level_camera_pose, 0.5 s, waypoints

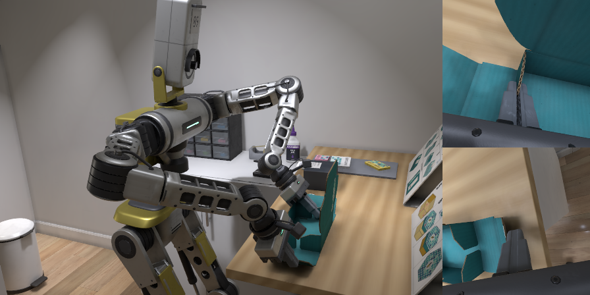R 145 543 829, 47 85 23, -36 43 -83, 0. L 268 563 1111, 66 69 -30, -42 0 -91, 2. Base. Camera 1450, -1 29 96, 100 4 0
R536636457547585523464543417000 L567641528566569470458500409002 B500500500

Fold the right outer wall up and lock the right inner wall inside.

R539641464547585523464542417000 L567641528565569470458500409000
